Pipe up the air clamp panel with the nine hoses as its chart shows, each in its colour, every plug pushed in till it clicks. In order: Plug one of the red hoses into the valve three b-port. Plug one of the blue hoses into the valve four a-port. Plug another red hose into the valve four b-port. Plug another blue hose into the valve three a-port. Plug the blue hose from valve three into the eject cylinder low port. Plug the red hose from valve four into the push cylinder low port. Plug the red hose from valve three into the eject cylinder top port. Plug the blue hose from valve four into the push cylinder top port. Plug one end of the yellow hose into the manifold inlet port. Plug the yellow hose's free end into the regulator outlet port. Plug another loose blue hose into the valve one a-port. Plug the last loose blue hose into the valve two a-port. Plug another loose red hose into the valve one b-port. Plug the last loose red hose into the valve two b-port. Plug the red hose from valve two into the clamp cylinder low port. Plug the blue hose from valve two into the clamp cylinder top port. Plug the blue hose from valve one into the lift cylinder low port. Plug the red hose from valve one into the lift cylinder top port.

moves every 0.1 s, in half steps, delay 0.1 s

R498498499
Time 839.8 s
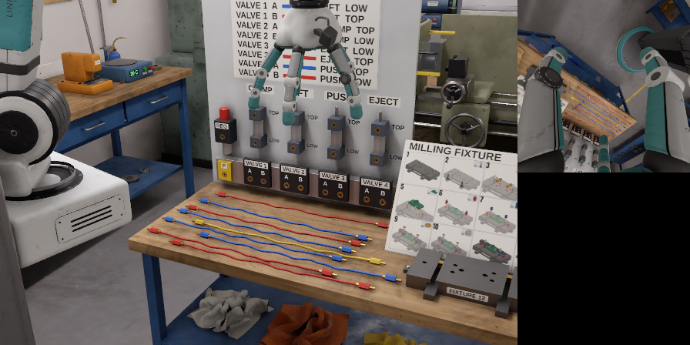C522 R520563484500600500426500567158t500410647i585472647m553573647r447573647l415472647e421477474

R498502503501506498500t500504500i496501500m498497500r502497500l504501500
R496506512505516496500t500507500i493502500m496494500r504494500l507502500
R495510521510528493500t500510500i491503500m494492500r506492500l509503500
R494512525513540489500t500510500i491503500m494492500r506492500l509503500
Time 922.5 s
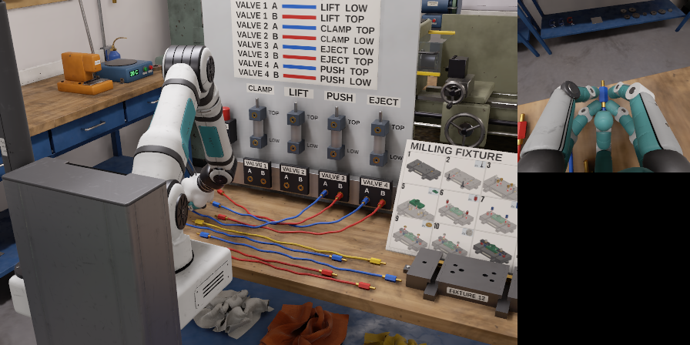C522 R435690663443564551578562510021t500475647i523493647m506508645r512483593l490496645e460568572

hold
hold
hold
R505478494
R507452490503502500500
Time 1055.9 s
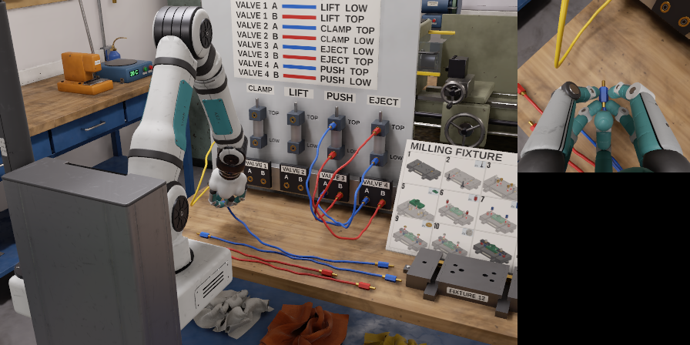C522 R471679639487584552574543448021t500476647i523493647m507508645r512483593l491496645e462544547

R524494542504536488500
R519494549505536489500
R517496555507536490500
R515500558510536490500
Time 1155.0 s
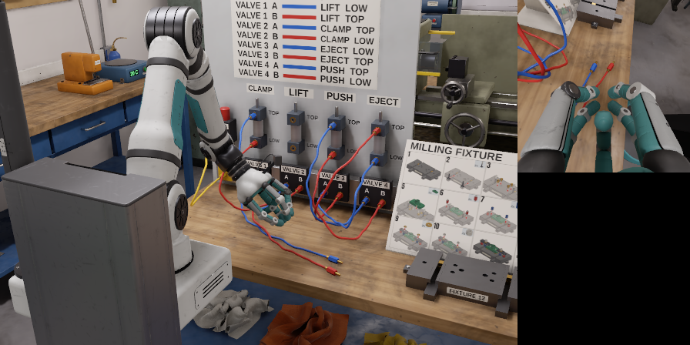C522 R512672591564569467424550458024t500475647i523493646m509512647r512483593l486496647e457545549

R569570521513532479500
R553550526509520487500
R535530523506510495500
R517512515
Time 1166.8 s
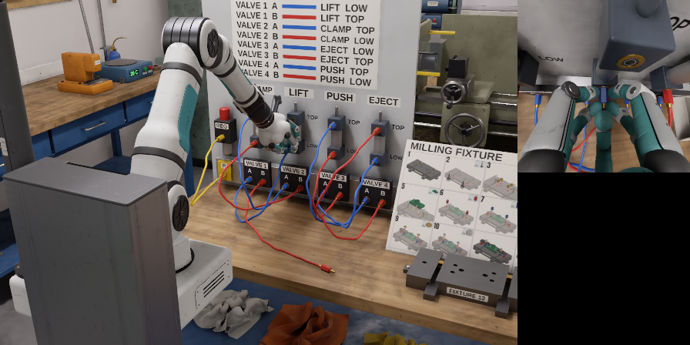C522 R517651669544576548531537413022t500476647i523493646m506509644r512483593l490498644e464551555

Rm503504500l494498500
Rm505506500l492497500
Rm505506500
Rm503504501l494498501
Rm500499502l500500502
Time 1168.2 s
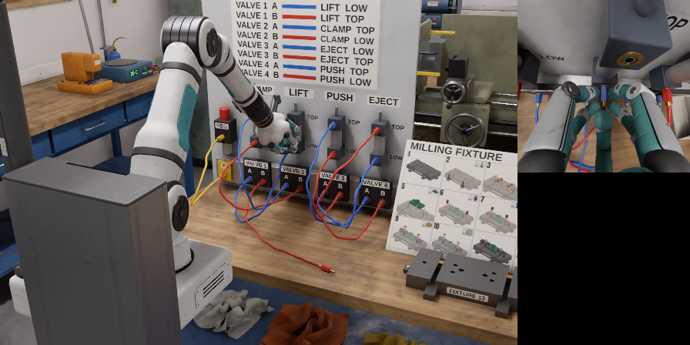C522 R516650669544576548531537413024t500476647i523493646m508512647r512483593l487496646e464550555

R481458476
R472454447499500502500
R463460416498502503500
R456464394498510506500
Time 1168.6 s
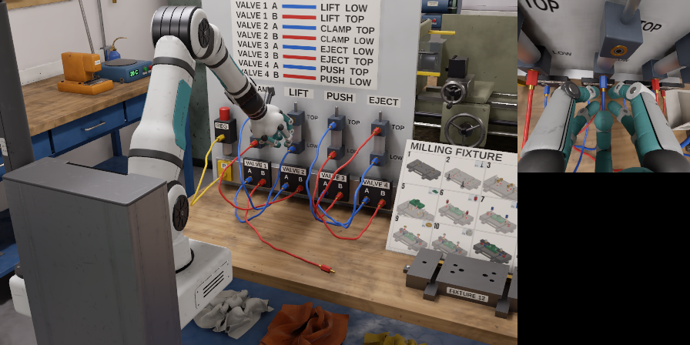C522 R511642661543577548531537412024t500476647i523493646m508512647r512483593l487496646e461544547

R456472384500522510500
R461484377499534514500
R470494374499542514500
R478506377499548514500
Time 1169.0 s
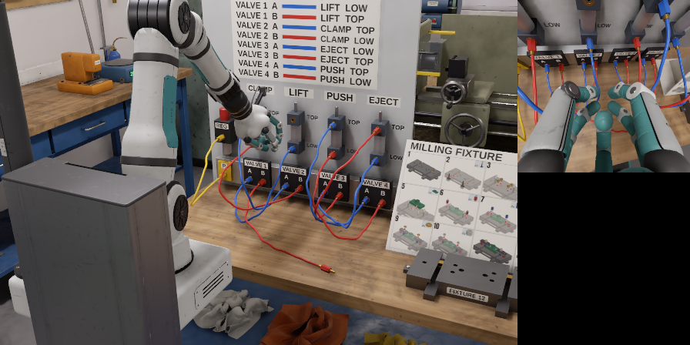C522 R502637636545580540512539409024t500476647i523493646m508512647r512483593l487496646e454534529

R485518382501552513500
R494528394500556510500
R501534404500558507500
R505542415498558503500
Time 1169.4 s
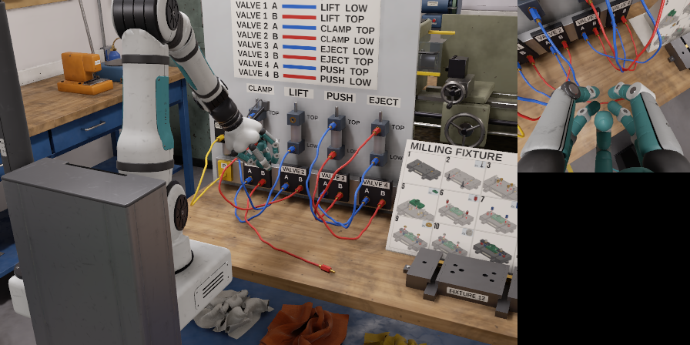C522 R500641612551583523474540412024t500476647i523493646m508512647r512483593l487496646e451531517

R509546423496558502500
R515550432495558496500
R519552440495558494500
R522556447495556489500
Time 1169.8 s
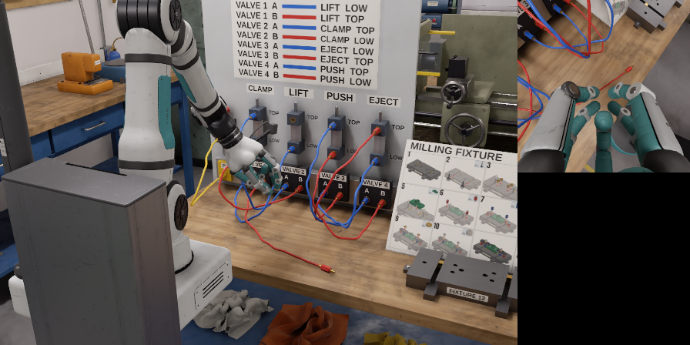C522 R502652596556583499440539430024t500476647i523493646m508512647r512483593l487496646e452532520

R525558452495554486500
R530562460495554484500
R532564469496552482500
R537570477497550478500
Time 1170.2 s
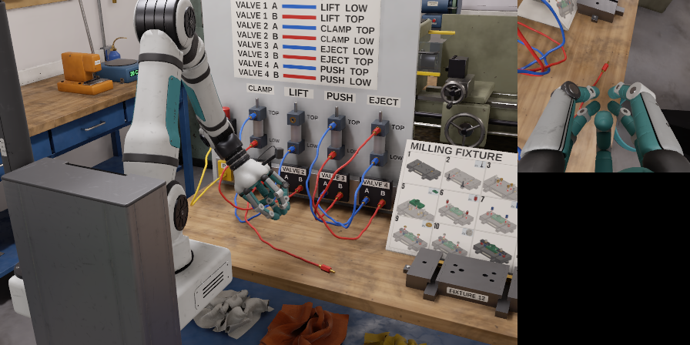C522 R508664586558577473421544457024t500476647i523493646m508512647r512483593l487496646e456538536

R541572485499550474500
R547572500501544476500
R549568511502536477500
R540554517503524485500
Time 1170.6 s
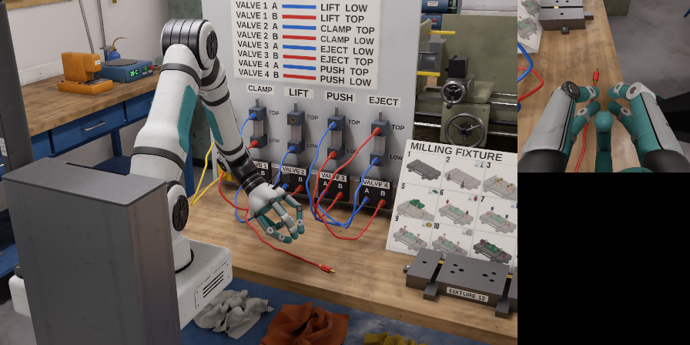C522 R517680584557566452420558484024t500476647i523493646m508512647r512483593l487496646e464552557

R529536518503512492500
R515514511
R506504502
hold
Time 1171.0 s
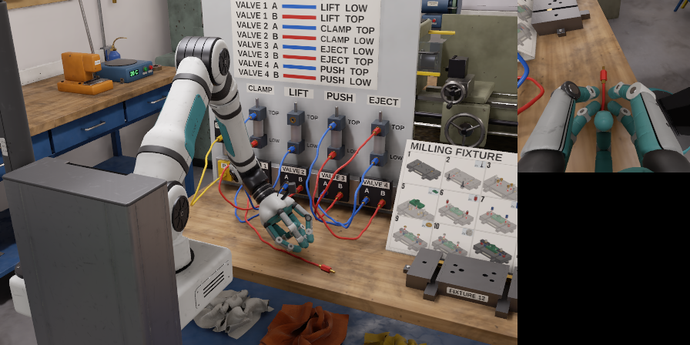C522 R522686588556564448422562492024t500476647i523493646m508512647r512483593l487496646e469562565

hold
R520506480
R537516463
R547520455
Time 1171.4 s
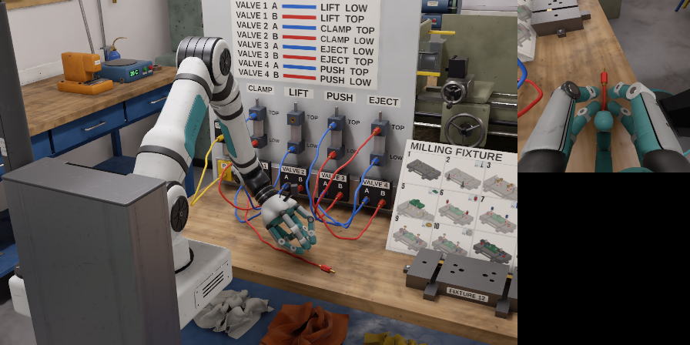C522 R525688585557564448422562492024t500476647i523493646m508512647r512483593l487496646e470562565

R545520459502498501500
R532522469
R517522480
R507518490
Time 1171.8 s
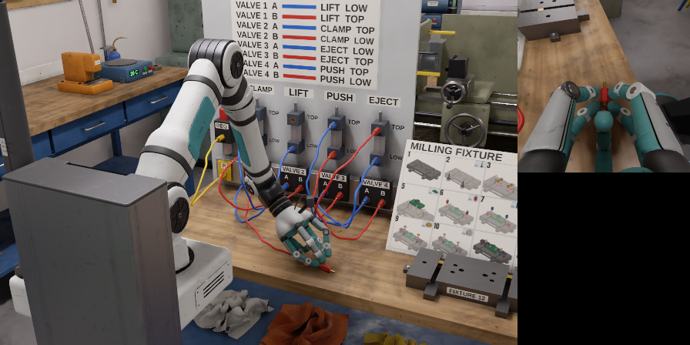C522 R533693578556565449422562492024t500476647i523493646m508512647r512483593l487496646e476563564

R502512497
R501506498
hold
Rl499500501
Rl498500502
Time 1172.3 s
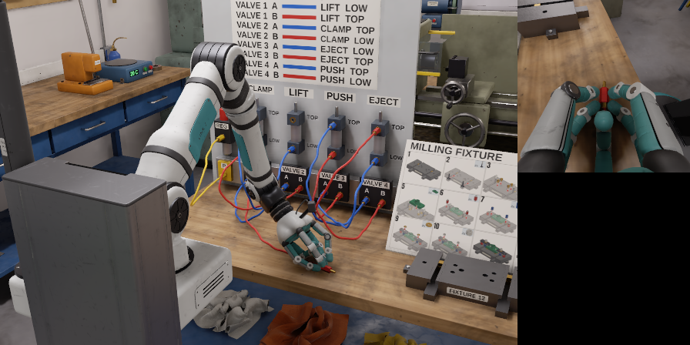C522 R533695578557564449422562491024t500476647i523493646m509511646r512483593l487495646e477565565

Rm492492497l509504498
Rm489488490l515506490
Rm491489491
Rl511507491
Rm491493493l509508493
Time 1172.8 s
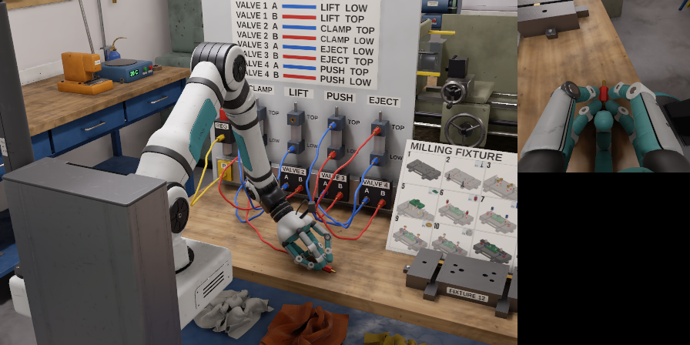C522 R533695578557564449422562491021t500476647i523493646m507507645r512483593l491495645e477565565

hold
Rm492493494
hold
hold
hold
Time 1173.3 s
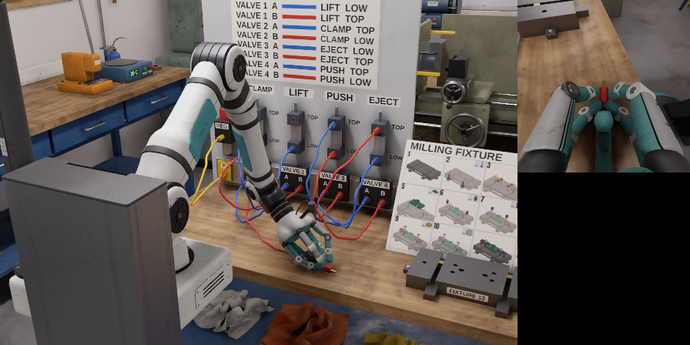C522 R533695578557564449422562491021t500476647i523493646m507507645r512483593l491496645e477565565

hold
R500496497
hold
R501494498
R501494498
R501492498
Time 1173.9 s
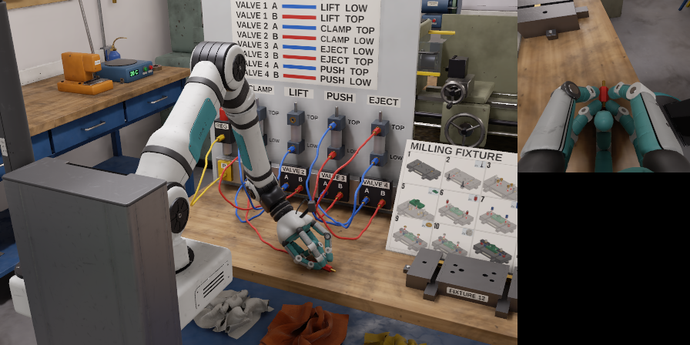C522 R533694578557564449422562491021t500476647i523493646m507507645r512483593l491496645e477565564

R500486497
R500478497
R500472497
R500472497
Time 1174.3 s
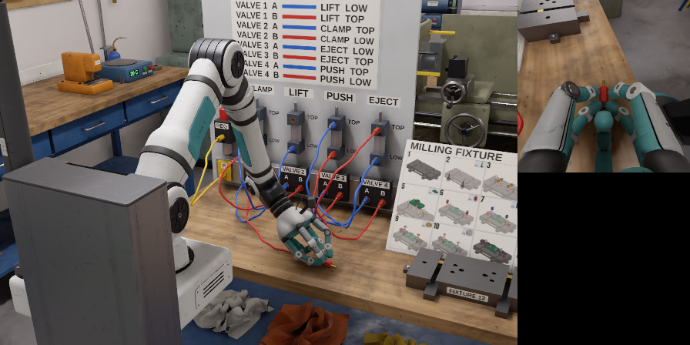C522 R533691578557565449422562491021t500476647i523493646m507507645r512483593l491496645e476563563

R501480498
hold
hold
hold
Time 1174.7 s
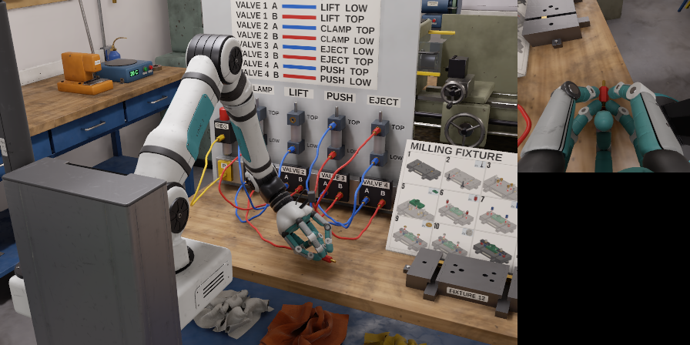C522 R533688578557564449422562491021t500476647i523493646m507507645r512483593l491496645e475561561

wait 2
R494478498501498498500
R487454501504496498500
R481426506508492499500
R476408509512488501500
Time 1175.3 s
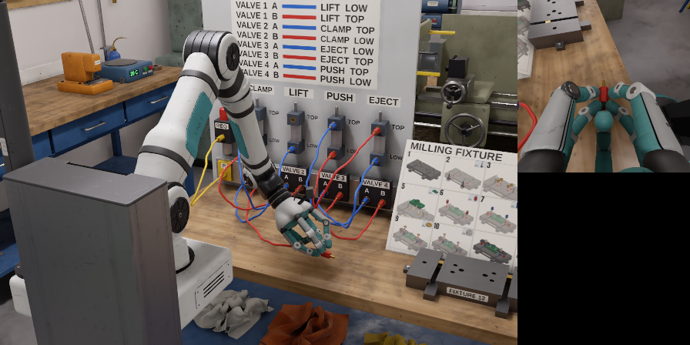C522 R532684578558565450423563491021t500476647i523493646m507507645r512483593l491496645e473557559

R472400514512482504500
R471402519511478505500
R473406527510474510500
R474408533510470510500
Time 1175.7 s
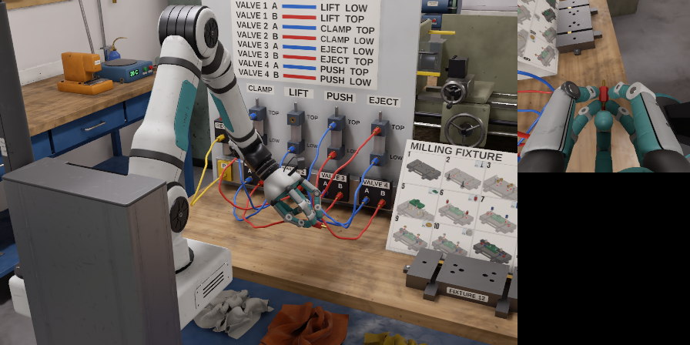C522 R526664582562569464423562486021t500476647i523493646m507507645r512483593l491496645e464542543

R476414537509466509500
R479422539506466509500
R480432540504466508500
R481440543504464508500
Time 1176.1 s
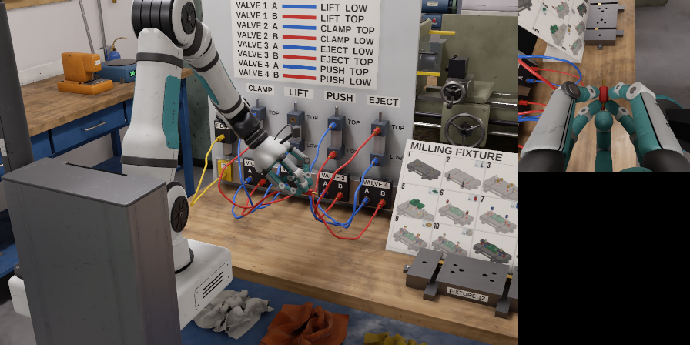C522 R521646590563576483424558471021t500476647i523493646m507507645r512483593l491496645e456534526

R483446544502464507500
R484450545501464506500
R486454547499462504500
R487458548499462502500
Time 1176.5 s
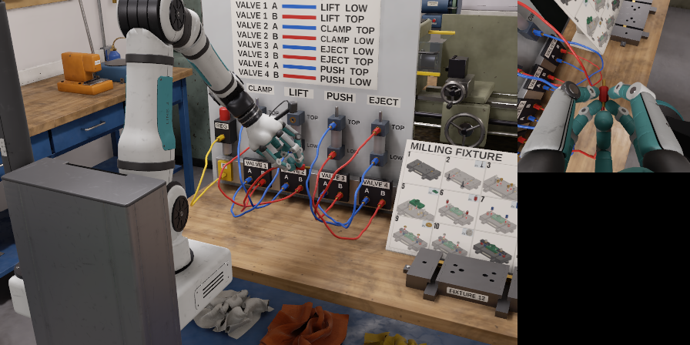C522 R517634601562579501431555453021t500476647i523493646m507507645r512483593l491496645e453531518

R487464548497464500500
R489468549496464499500
R491472550496462499500
R492474551496462499500
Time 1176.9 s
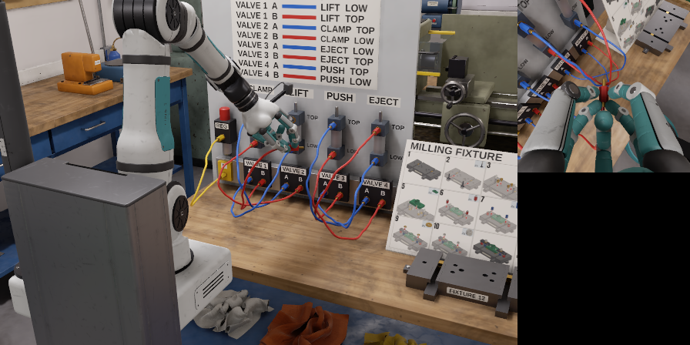C522 R514627612559579515446553434021t500476647i523493646m507507645r512483593l491496645e452531515

R492478551495464496500
R492480551495464496500
R494484552494464495500
R495484554495464494500
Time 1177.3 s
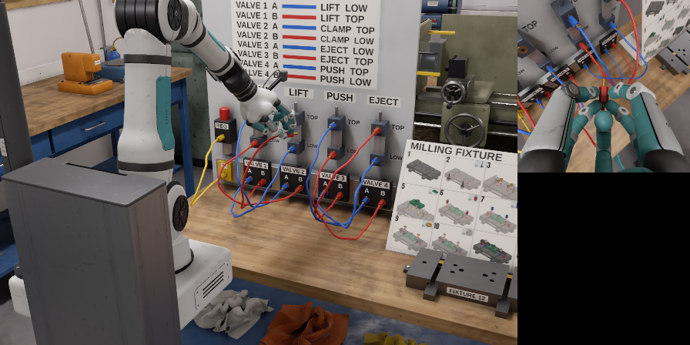C522 R511622624555579527468550420021t500476647i523493646m507507645r512483593l491496645e452531517

R497490555493464492500
R499492556493464492500
R499498559494464491500
R501500560494464491500
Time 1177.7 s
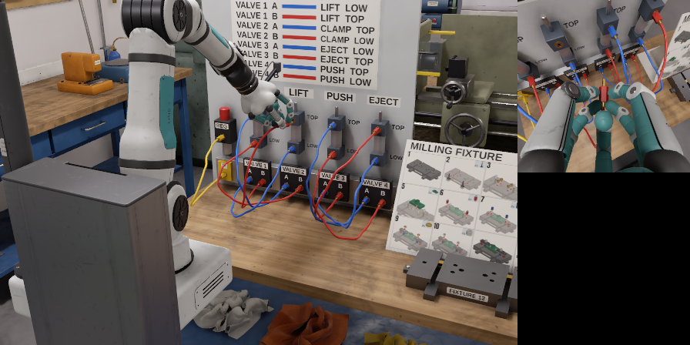C522 R510620637550578537493546412021t500476647i523493646m507507645r512483593l491496645e454533523

R504506562494466491500
R508512563494466488500
R513520564494470488500
R515524561494476491500
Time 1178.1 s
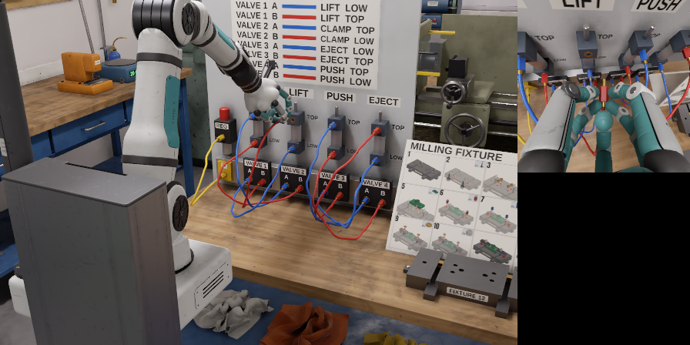C522 R511622652546577545519541411021t500476647i523493646m507507645r512483593l491496645e456536532

R516524546498486496500
R513518529501494498500
R509508511
R505500504
